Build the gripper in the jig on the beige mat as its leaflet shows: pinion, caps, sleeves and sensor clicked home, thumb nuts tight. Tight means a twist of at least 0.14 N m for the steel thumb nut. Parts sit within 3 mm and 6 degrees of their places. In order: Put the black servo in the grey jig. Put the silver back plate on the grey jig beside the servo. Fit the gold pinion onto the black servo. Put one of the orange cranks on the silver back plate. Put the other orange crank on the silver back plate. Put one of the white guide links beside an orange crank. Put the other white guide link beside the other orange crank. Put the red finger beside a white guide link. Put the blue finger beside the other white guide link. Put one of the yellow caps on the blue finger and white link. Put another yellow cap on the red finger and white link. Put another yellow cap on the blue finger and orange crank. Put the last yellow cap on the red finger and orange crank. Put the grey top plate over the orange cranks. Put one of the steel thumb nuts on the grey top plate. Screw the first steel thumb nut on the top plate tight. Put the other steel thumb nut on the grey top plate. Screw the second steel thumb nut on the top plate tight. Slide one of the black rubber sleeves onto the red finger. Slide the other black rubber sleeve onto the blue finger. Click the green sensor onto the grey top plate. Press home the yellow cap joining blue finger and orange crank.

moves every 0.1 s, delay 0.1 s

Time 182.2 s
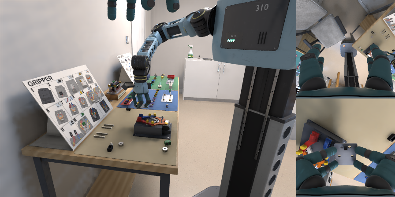C520 R493582443499600500468500595034t519475609i519526610m481526610r481475610e519494507 L495490323500600500450500587111t519566631i519434631m481434631r481566631e568457316

R550500457500530500500
R545501462500523500500
R536502469499517499500t500507497m500488494e489523478
R525506480499511499500e492516483
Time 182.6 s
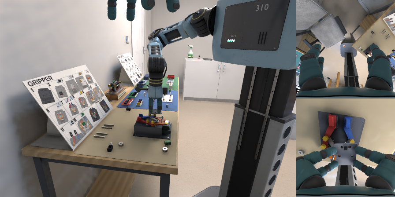C520 R509582428499600500507500600034t519475609i519526610m481526610r481475610e514503500 L495490323500600500450500587111t519566631i519434631m481434631r481566631e568457316

R513509490
hold
R502504499
hold
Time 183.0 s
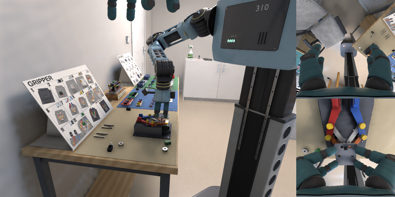C520 R516585423500600500516500599034t519475609i519525610m481525610r481475610e512507496 L495490323500600500450500587111t519566631i519434631m481434631r481566631e568457316

hold
hold
R501499500
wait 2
R501500500501500500500
R500501501
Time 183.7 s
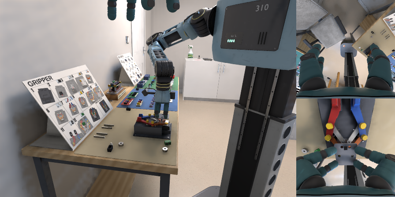C520 R516585423500600500516500599034t519475609i519525610m481525610r481475610e512507496 L495490323500600500450500587111t519566631i519434631m481434631r481566631e568457316

R500502501
R501502501
R501503500
R501503500
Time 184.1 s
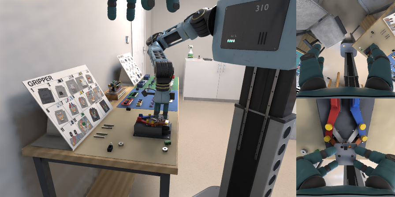C520 R515586423500600500516499599034t519475609i519525610m481525610r481475610e512507496 L495490323500600500450500587111t519566631i519434631m481434631r481566631e568457316

hold
hold
hold
R502503500
R502506500
